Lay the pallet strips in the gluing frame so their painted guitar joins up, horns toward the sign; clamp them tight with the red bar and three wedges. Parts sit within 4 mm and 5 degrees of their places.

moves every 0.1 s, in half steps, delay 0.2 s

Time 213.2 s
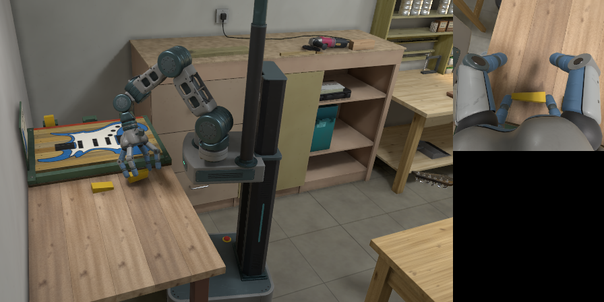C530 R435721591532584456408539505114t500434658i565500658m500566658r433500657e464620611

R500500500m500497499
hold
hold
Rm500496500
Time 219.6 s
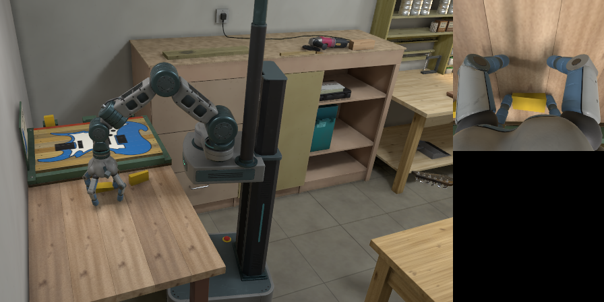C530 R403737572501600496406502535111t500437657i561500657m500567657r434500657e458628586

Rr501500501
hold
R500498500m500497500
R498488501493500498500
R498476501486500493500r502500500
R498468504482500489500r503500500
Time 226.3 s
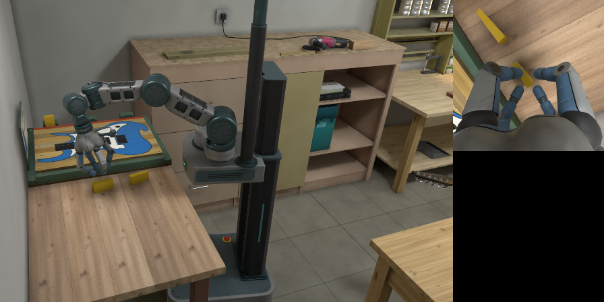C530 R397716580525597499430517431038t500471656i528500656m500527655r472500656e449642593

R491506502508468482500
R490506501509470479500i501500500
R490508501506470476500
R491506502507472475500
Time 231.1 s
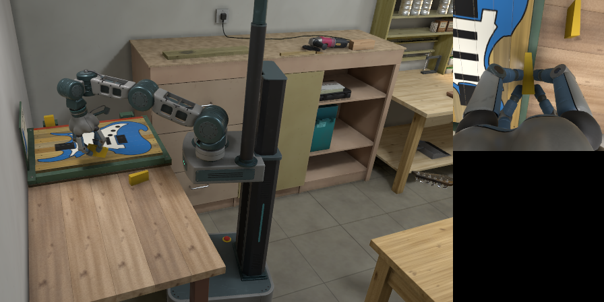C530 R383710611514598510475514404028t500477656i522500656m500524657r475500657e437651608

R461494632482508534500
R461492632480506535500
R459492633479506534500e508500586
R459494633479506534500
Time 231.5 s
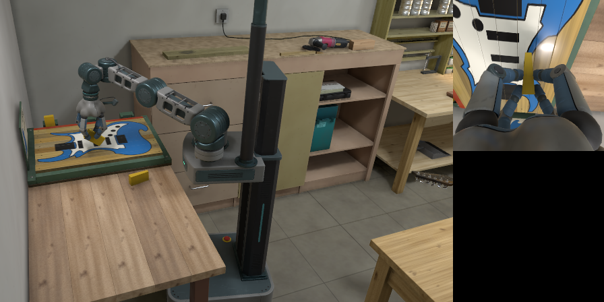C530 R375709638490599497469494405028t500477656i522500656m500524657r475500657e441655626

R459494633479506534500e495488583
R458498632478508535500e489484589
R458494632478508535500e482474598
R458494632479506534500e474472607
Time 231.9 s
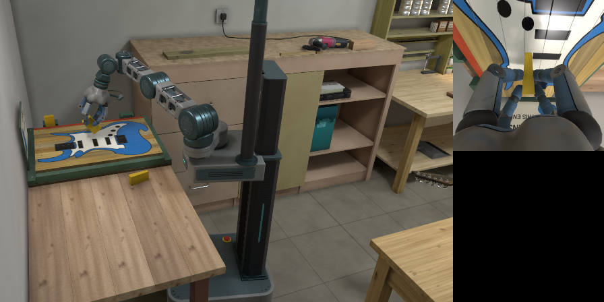C530 R366707665466593484469473409028t500477656i522500656m500524657r475500657e441654644

R460504628482506529500e471482610
R462510615486504523500e471492607
R473514585491504513500e478502585
R482516555497502505500
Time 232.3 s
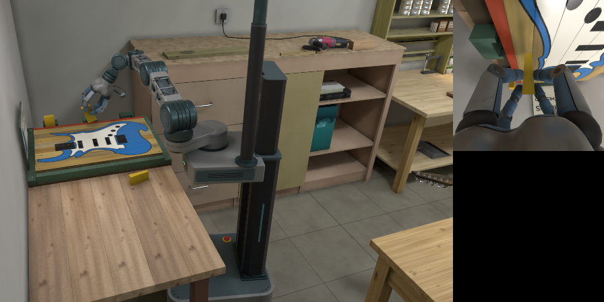C530 R357706692446579473474453416028t500477656i522500656m500524657r475500657e436650666

R490512522
hold
hold
R500500500t500513494i478501488m499476487r524501488
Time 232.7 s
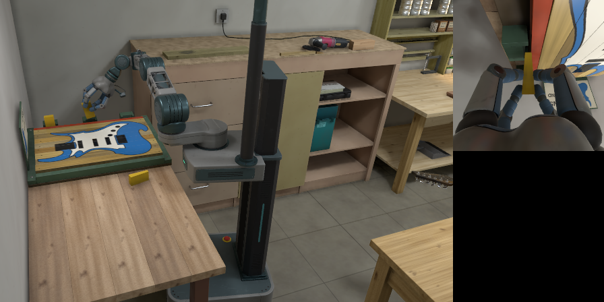C530 R353709705441575470476448418028t500477656i522500656m500524657r475500657e432651679

Ri478501488m499476487r524501488
Ri478501488m499476487r524501488
Ri478501488m499476487r524501488
Ri478501488m499476487r524501488
Ri478501488m499476487r524501488
Ri478501488m499476487r524501488
Ri478501488m498476487r524501488
R500506500i478501488m498476487r524501488
R502516499500502500500i478501488m498476487r524501488
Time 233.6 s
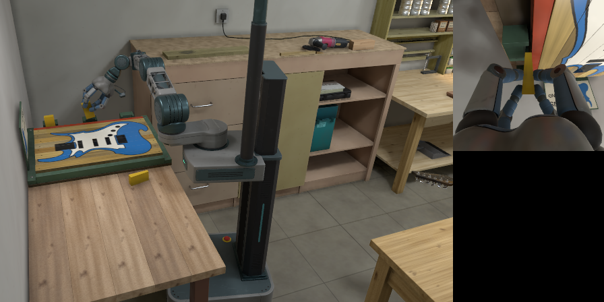C530 R353709705441575471476449418028t500477656i522500656m500524657r475500657e432651679

R500518497i478501488m498476487r524501488
R497512497500502503500i478501488m498476487r524501488
R497506500500502506500i478501488m498476487r524501488
R497504500497500505500i478501488m498476487r524501488
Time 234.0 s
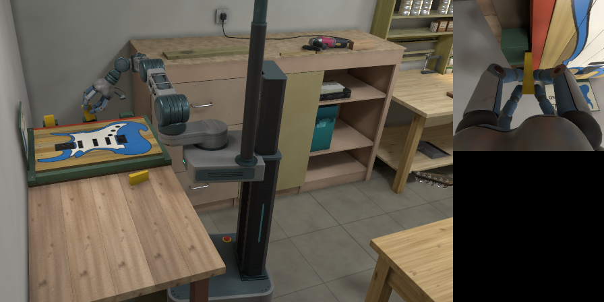C530 R352712705440575471475448418028t500477656i522500656m500524657r475500657e433652678

R502504499494500511500i478501488m498476487r524501488
R510508505491500521500i478501488m498476487r524501488
R512508505490500525500i478501488m498476487r524501488
R510506505493500519500i478501488m498476487r524501488e514506517
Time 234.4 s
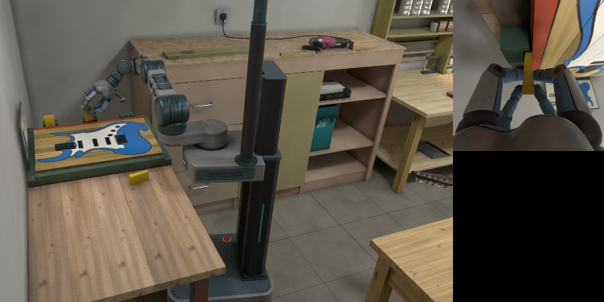C530 R352713705435570469478445420028t500477656i522500656m500524657r475500657e434654679

R505510503495500510500i478501488m498476487r524501488e508498509
R504512502498500504500i478501488m498476487r524501487e502500509
R501520502500500500500i478501488m498476487r524501487
R499530498500500497500i478501488m498476487r524501487
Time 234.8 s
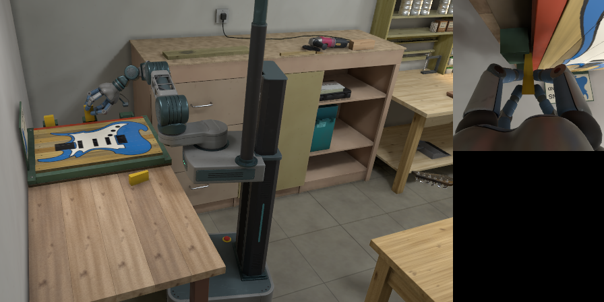C530 R354713706427560467485439422028t500477656i521500656m500524657r475500657e437656681

R497538497500500494500i478501488m498476487r524501488
R497540497i479501488m498476487r524501488
R497532497502500496500i479501488m498476487r524501487
Ri479501489m498476488r524501488
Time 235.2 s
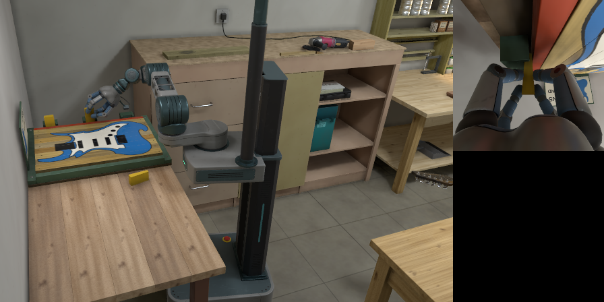C530 R354718706428561467485439422027t500478656i521500656m500524657r475500656e437657682

R497514500i479501489m498476487r524501488
Ri479501489m498476487r524501488
Ri479501489m498476487r524501488
Rt500515493i474501486m498471484r528501485
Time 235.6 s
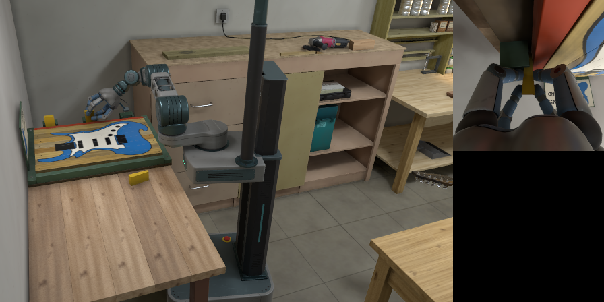C530 R354720706428561467485440422027t500478656i521500656m500524657r475500656e437658681

R500506500t500520489i468501479m498465477r535501478
R500502500t500516492i474501485m498472484r528501484
Rt500505498i491500496m499490496r510500496
Rt500499500i501500500m500501500r499500500
Rt500497500i503500500m500503500r497500500
Rt500496500i504500500m500504500r496500500
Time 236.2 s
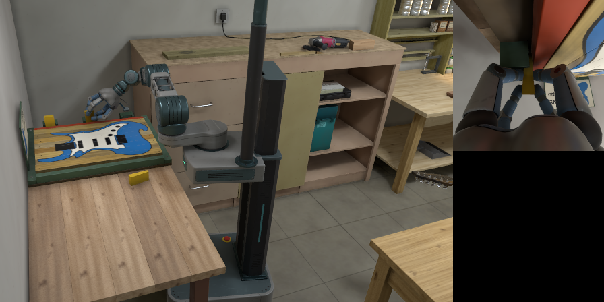C530 R354720706429562467484440422028t500477656i522500656m500524657r474500656e437658681

hold
Rt500496501m500502500r498500500
Rt500496501i501500500
R500498500500500497500t500495501r501500500
R498480501505500488500
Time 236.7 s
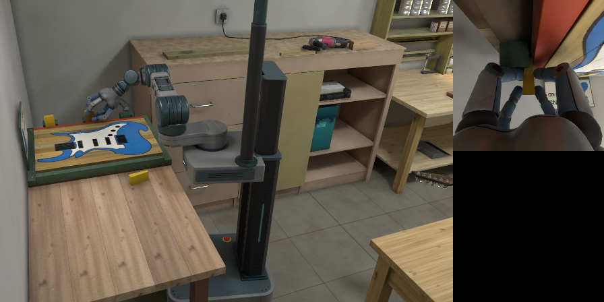C530 R354720705429562467484440422035t500475655i526500656m500529657r470500657e437658681

R496460501510500475500t500495502
R492440499514500467500t500499501
R492436499515500466500t500501500
R493456501510500475500t500502499i499500499
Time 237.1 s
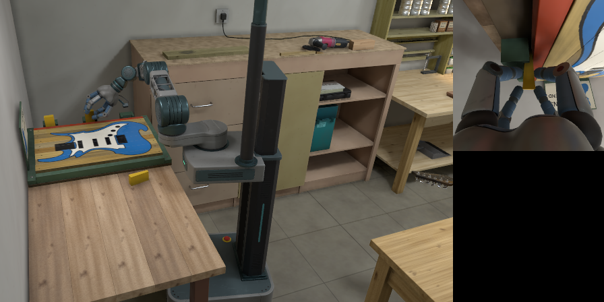C530 R354716706434569469479444420040t500470656i527500656m500530657r471500657e435654679

R497480500508500485500t500503501i502500501m500496501r503500501
R497496500515500487500m500496500
R495496497525500483500t500503501m500495500r504500501
R495498494528502481500t500505500m500495500r505500500
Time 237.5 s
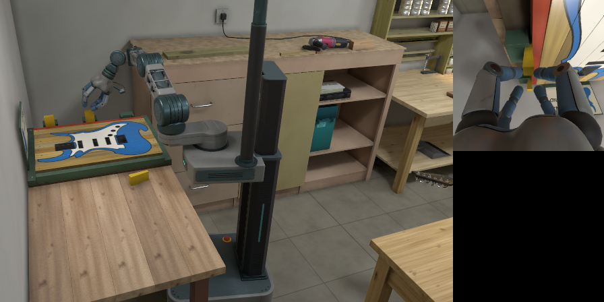C530 R353708706448582475469456416038t500472657i527500656m500529657r471500657e431645676

R495500497528502481500t500506500m500495500r505500500
R495502497527502482500t500505500m500495500r505500500e484530445
R495502497528502481500t500505500m500495500r505500500
R495504497528502481500t500506500m500495500r505500500
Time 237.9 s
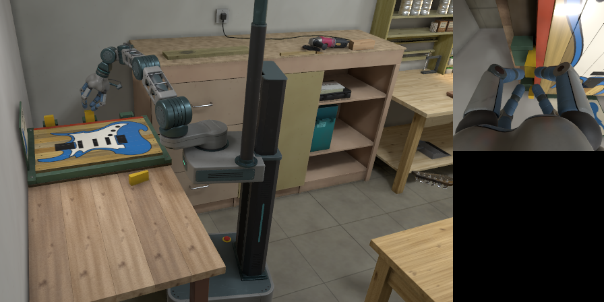C530 R353707706459591491465475410027t500477658i529500657m500523658r477500658e428646666

R495504497527502482500t500506500m500495500r505500500
R499514496518502490500t500506500m500495500r505500500
R500524494t500506500m500495500r505500500e497532476
R502530499t500506500m500495500r505500500e501516489
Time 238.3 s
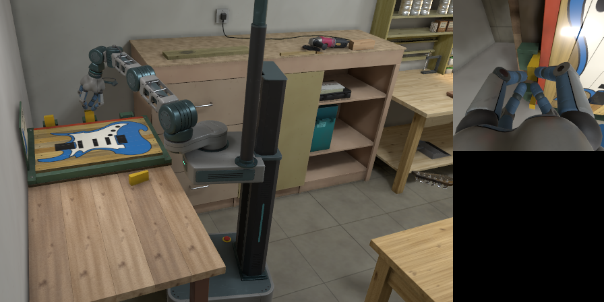C530 R352708706471595509462497408014t500484658i529500657m500517658r482500658e424655656

R498536501502500499500t500506500m500495500r506500500e499514490
R497530500m500495500r506500500
Rt500504499m500494500r507500499
Rt500505498i505500503m500496498r507500497
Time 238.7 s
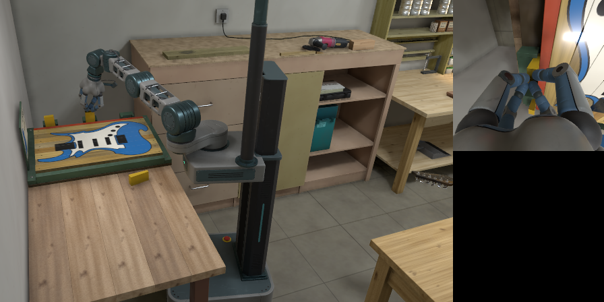C530 R353711705473596512461501408002t500490658i522500654m500512658r487500658e424659652

Rt500507496i502500502m500494496r509500495
hold
R497504500t500510495i497500500m500488494r515500492
R497482500t500519488i484500492m500475483r529500481
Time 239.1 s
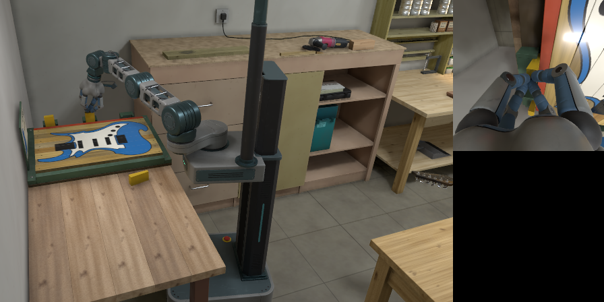C530 R353712705473595513461501408000t500492659i520500653m500509658r488500659e424659652

R502468496t500515490i487500494m500479486r525500484
R509466487500500497500t500499496i501500500m500497494r507500492
R519480470502498493500t500483500i515500505m500517500r487500498
R530494453505498488500t500479501i519500507m500524502r480500500e510518454
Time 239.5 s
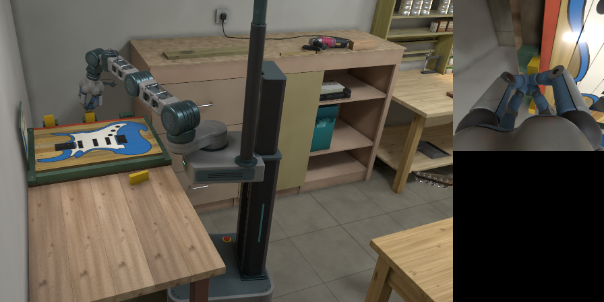C530 R352709705473596513461501408000t500493658i513500651m500508657r489500659e424657652

R540502439505498485500t500480502i515500505m500521503r482500501e509518431
R548502421506498482500m500512501e512476410
R559506406507496478500t500495500e520438401
R571504396509496474500e527414400
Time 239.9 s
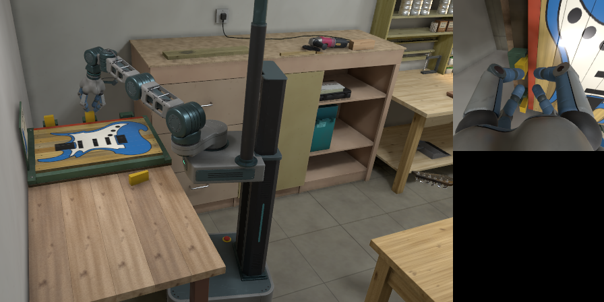C530 R358706696480597514463506407036t500473658i529500657m500527658r472500657e427658643

R577506391509496471500e526418408
R578508388511496470500e525428412
R576508386511496470500e523442417
R576508384508496469500e518452423
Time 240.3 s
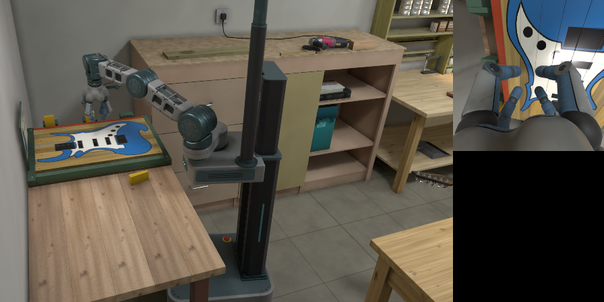C530 R372707676495598518467516407045t500468658i532500657m500532657r468500657e433645624

R576508386508496469500e514462427
R576508386508496469500e512470429
R576508386508498469500e511478433
R573508392506498471500e504480438
